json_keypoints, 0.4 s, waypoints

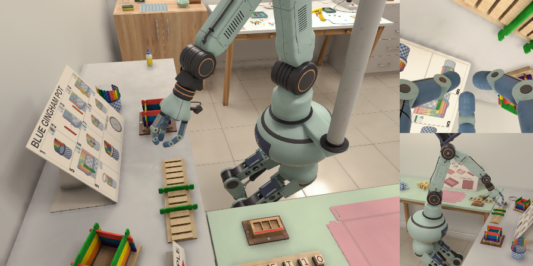R 459 154 160, 48 17 -86, 3 98 20, 16, tips 0 -16 146, 14 8 146, -13 8 147. Base. Camera 481 720 674, -18 -73 -66, -97 23 1
{"arm": {"points": [401.6, 134.3, 263.5, 458.6, 136.9, 156.4, 459.5, 171.9, 163.7], "thumb": [0.0, -15.9, 146.5], "index": [13.8, 8.2, 146.3], "middle": [-13.4, 8.2, 146.8]}, "base": [0.0, 0.0, 0.000]}

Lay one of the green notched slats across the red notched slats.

{"arm": {"points": [425.8, 212.9, 247.3, 443.3, 204.0, 127.6, 445.4, 239.4, 130.5], "thumb": [0.0, -15.1, 146.7], "index": [13.9, 8.2, 146.3], "middle": [-13.3, 8.4, 145.9]}, "base": [-0.2, -0.1, 0.000]}
